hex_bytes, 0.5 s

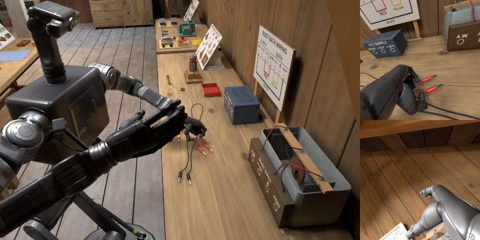R -59 317 530, 49 -9 87, 77 -43 -48, 96, tips 15 -12 123, 21 106 124, 4 106 125, -13 107 122, -28 104 102. L 58 792 1035, 19 92 -33, -86 0 -51, 15, tips 17 -26 106, 17 -69 107, 6 -43 74, -10 -40 66, -21 -39 60. Base. Camera 840, -2 55 84, 100 3 0

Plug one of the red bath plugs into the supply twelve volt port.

80080080080080080000080080080080080080080080080080080080080080080086684296480D8037E7D76800800800800800800800800800800800800800800800800800800
